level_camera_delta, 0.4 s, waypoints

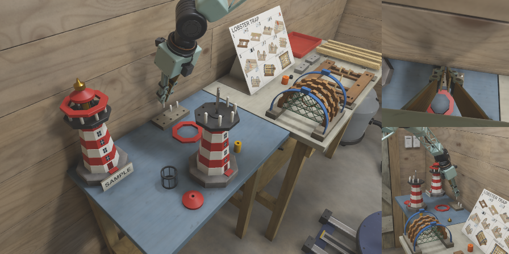R -101 557 844, -30 92 26, 67 0 74, 6. Camera 664, 0 64 77, 100 0 0

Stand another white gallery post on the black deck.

R526424445500513499494
